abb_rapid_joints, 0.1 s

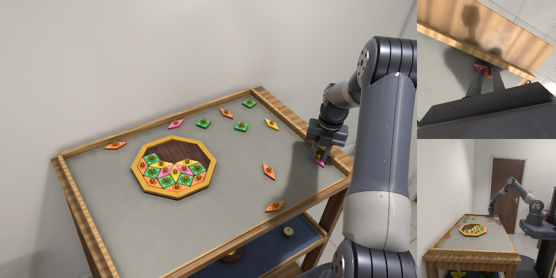R joints 41 55 75 0 50 8, 456 -340 28, 0 0 -100, -75 -67 0, 24. Torso joints 502. Base. Camera -41 414 831, 61 -41 -67, -53 -85 4
MoveAbsJ [40.6,55.1,74.7,0.0,49.9,7.6], vmax, fine, tool0;
g_MoveTo 23.9;
Set_torso [502.5];
Set_base [0.0,0.0,0.0];

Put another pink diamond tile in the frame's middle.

MoveAbsJ [40.7,55.1,74.7,-0.1,50.0,7.5], vmax, fine, tool0;
g_MoveTo 7.9;
Set_base [0.2,-0.1,0.0];
